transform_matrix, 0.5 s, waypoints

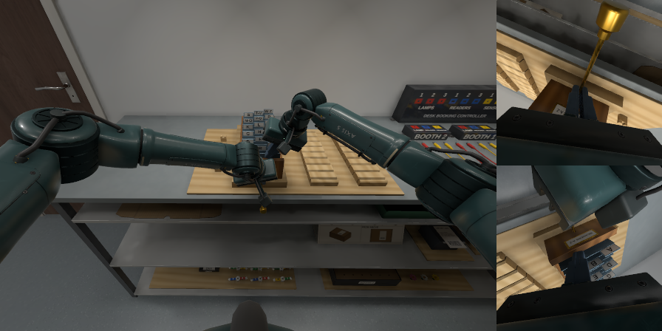R 637 -61 127, 31 35 -88, 1 93 37, 0. L 590 -36 59, 54 -21 -81, 0 97 -26, 4. Base. Head 0 39. Camera 112 1 505, 78 0 -63, 0 -100 0
right matrix: -0.951 0.005 0.308 0.637 0.119 0.929 0.350 -0.061 -0.285 0.370 -0.884 0.127; gripper: 0.000
left matrix: -0.839 -0.004 0.544 0.590 -0.142 0.967 -0.213 -0.036 -0.525 -0.256 -0.812 0.059; gripper: 0.004
base: 0.000 0.000 0.000
head: 0.004 0.680

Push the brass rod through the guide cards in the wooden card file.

right matrix: -0.955 0.009 0.297 0.638 0.117 0.930 0.347 -0.060 -0.274 0.366 -0.889 0.117
left matrix: -0.835 0.007 0.551 0.596 -0.141 0.964 -0.224 -0.038 -0.532 -0.265 -0.804 0.058; gripper: 0.028
head: 0.002 0.680
